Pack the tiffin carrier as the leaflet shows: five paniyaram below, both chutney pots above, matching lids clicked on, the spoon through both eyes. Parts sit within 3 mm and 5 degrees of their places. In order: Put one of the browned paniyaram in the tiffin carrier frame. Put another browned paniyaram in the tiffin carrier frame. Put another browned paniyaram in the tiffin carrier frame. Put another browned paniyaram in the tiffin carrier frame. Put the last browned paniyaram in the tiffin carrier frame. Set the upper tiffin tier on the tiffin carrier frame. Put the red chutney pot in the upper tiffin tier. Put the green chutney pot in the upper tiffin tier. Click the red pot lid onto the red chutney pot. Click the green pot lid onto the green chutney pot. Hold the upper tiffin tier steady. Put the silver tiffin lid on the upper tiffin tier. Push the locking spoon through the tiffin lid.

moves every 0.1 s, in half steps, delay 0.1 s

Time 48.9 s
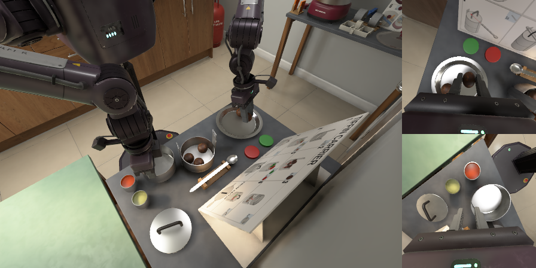C552 R465632316500600500478500598026e403524300 L541632372523596486446500416030e541532446

L438442449501478502500
L429462440501480502500e470472408
L424480436500480500500e457468396
L421492436500480500500e445466397
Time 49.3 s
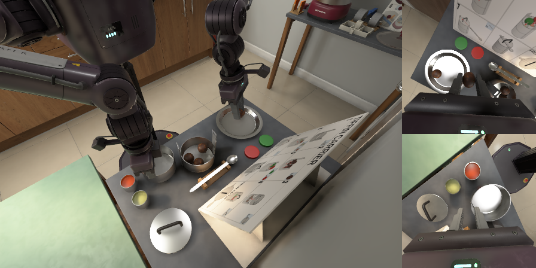C552 R465632316500600500478500598026e403524300 L528621360524597490461501408030e534526427

L420496437500480500500e435470399
L424498439500480500500e433482408
L429498443500480500500e440500420
L451498459498486501500e456504446
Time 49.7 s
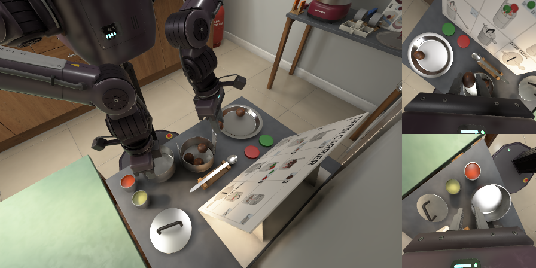C552 R464632315500600500478500598026e403523300 L511621345526596495476501403030e520521407

L473500480498494501500e472500471
L491500494e486498488
L498498501
hold
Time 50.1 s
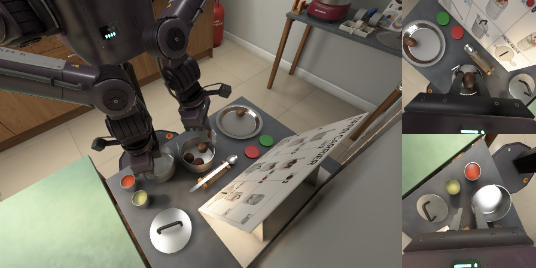C552 R465632315500600500478500598026e403523300 L505621340526597496481501402030e516521403

hold
hold
hold
L501498504
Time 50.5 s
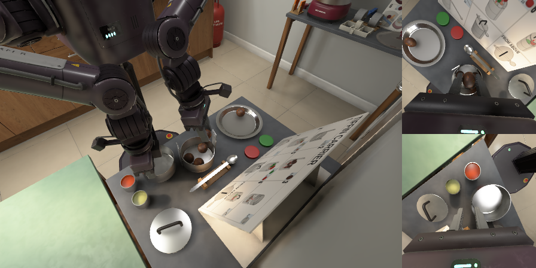C552 R464632315500600500478500598026e403524300 L505621340526597495480501402030e516521403

L502498506
hold
hold
hold
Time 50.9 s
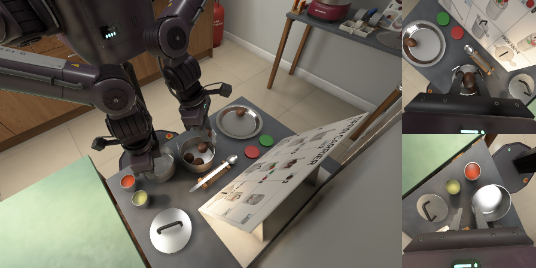C552 R465632315500600500478500598026e403524300 L505621341526597495480501402030e517521403

L500512503
L500530503
L501560502
L501586502
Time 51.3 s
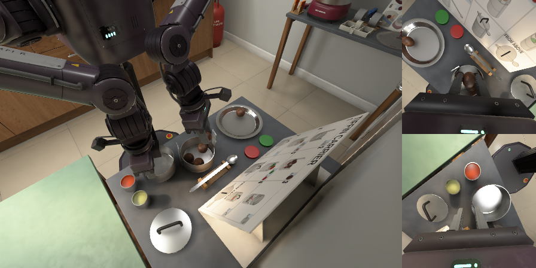C552 R464632315500600500478500598026e403524300 L506628340526597496480501402030e517525401

L502594503
L502586503
L502572503
L504554502499498498500
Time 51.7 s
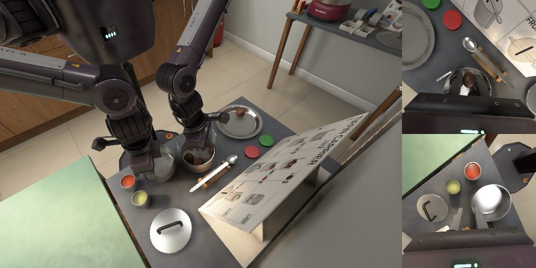C552 R465632315500600500478500598026e403523300 L506647340525597496480501402030e516537397

L504534502
L501518502
hold
hold
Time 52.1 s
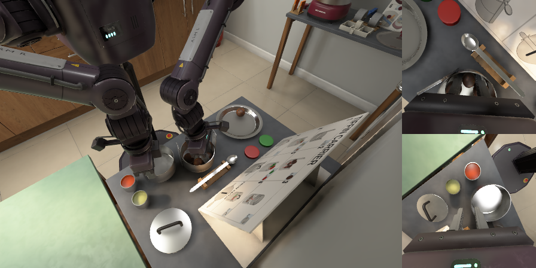C552 R464632315500600500478500598026e403523300 L507653340526596496481501402030e516541396

hold
L500500503500500500509
hold
hold
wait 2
